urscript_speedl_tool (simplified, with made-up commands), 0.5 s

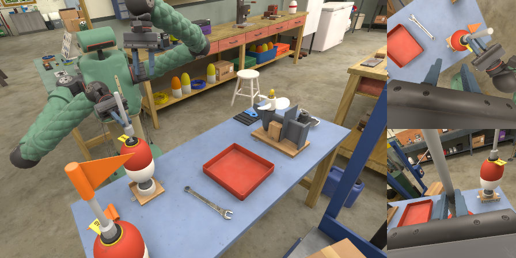R -277 389 626, 66 29 -69, -73 3 -68, 15. L -189 237 700, -10 97 -23, -99 -7 13, 40. Base. Camera 776, -5 57 82, 100 9 0

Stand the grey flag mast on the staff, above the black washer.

right: speedl(in_tool([-0.018, 0.000, -0.007, 0.00, 0.03, -0.03]), a=5)
right: rq_move(231)
left: speedl(in_tool([0.000, 0.000, 0.000, 0.00, 0.00, 0.00]), a=5)
left: rq_move(161)
set_base([0.000, 0.000, 0.000])
